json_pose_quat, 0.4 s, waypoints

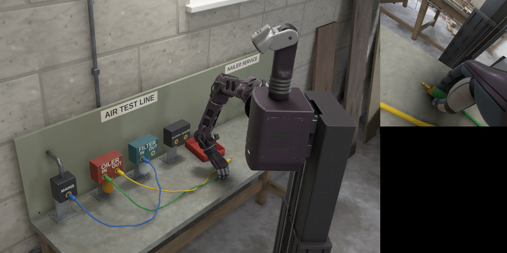R 137 -421 13, -12 -9 -99, -65 76 1, 18, tips 13 24 105, 18 53 106, 4 57 105, -10 56 102, -23 58 92. Base. Camera 347 1103 1096, -3 -87 -48, -100 2 3
{"arm": {"position": [0.137, -0.421, 0.013], "rotation": [0.075, 0.344, -0.936, 0.023], "gripper": 0.018, "thumb": [0.013, 0.024, 0.105], "index": [0.018, 0.053, 0.106], "middle": [0.004, 0.057, 0.105], "ring": [-0.010, 0.056, 0.102], "little": [-0.023, 0.058, 0.092]}, "base": [0.000, 0.000, 0.000]}

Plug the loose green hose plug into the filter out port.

{"arm": {"position": [0.138, -0.422, 0.011], "rotation": [0.075, 0.344, -0.936, 0.025], "gripper": 0.012, "thumb": [0.013, 0.025, 0.104], "index": [0.018, 0.049, 0.105], "middle": [0.004, 0.051, 0.105], "ring": [-0.010, 0.050, 0.102], "little": [-0.023, 0.048, 0.091]}}
